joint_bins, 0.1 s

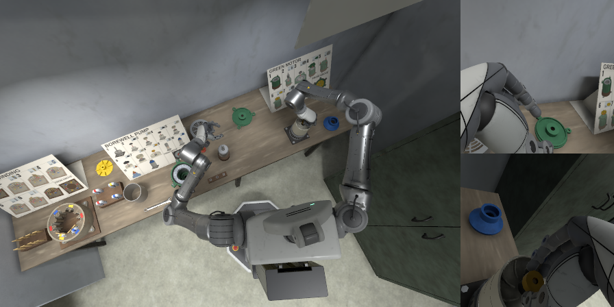R joints 101 38 -124 74 -71 87 -21, 616 -236 181, 0 0 -100, -43 -90 0, 26, tips 15 28 134, 26 70 136, 6 71 135, -11 44 71. L joints 9 40 -2 139 46 -72 74, 553 239 289, 19 -75 -64, -97 -25 0, 21, tips 14 -25 134, 17 -77 135, 7 -47 80, -11 -44 71. Torso joints 812. Base. Camera 97 202 1436, 28 -1 -96, -7 -100 -1

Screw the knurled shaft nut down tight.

128 128 128 128 128 128 128 54 128 126 128 128 127 128 128 127 128 128 128 128 128 128 128 128 128 128 128 51 128 128 128 128 128 128 128 128 128 128 128 128 128 128 128 128
